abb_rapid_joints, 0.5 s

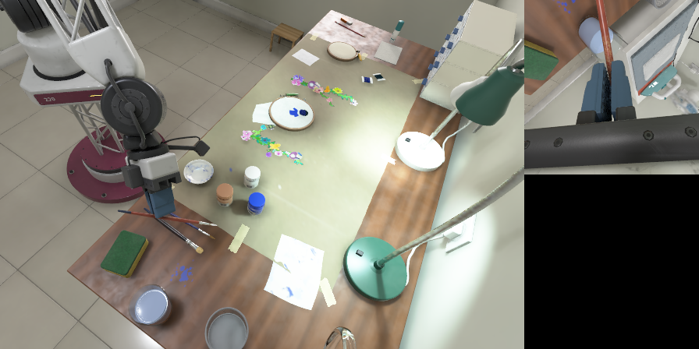R joints -27 15 21 99 -69 17 -33, 860 376 208, 66 4 -75, 61 54 58, 5. Camera 1125 459 701, -51 21 -83, 23 97 9
MoveAbsJ [-27.2,15.3,20.7,98.8,-69.4,16.5,-33.2], vmax, fine, tool0;
g_MoveTo 5.1;

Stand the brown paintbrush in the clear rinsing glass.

MoveAbsJ [-22.3,21.0,14.7,95.6,-65.5,22.9,-49.5], vmax, fine, tool0;
g_MoveTo 0.0;
